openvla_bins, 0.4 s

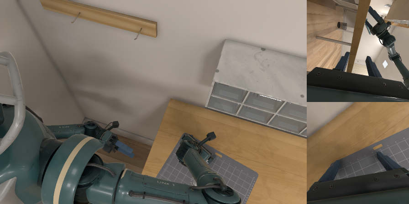R 195 183 1081, 40 8 91, 70 62 -36, 110. L -95 209 1101, 86 43 -27, -3 -49 -87, 50. Camera 1060, -3 -49 -87

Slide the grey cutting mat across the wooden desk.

128 130 132 128 128 128 255 128 128 128 128 128 128 115
